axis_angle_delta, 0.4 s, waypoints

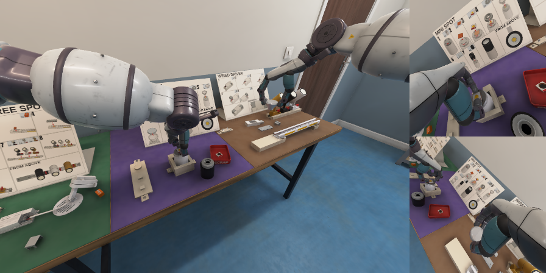R 800 -403 1035, 0 -1 -100, 72 70 -1, 41, tips 22 27 153, 33 88 154, 9 88 154. L 727 -1 887, -1 0 -100, -93 -37 0, 8, tips 25 -37 134, 26 -76 136, 9 -55 84. Base. Camera 262 -16 1260, 82 -15 -56, -18 -98 0

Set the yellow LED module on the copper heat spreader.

right position: 0.0 0.0 0.0; gripper: 2.7; thumb: 0.0 1.0 -0.2; index: -0.1 -0.5 -0.1; middle: 0.0 -0.5 -0.1
left position: 0.0 0.0 0.3; gripper: 1.2; thumb: 0.0 0.4 0.0; index: -0.1 -0.5 0.0; middle: 0.0 0.0 0.2
base: 0.0 0.0 0.0
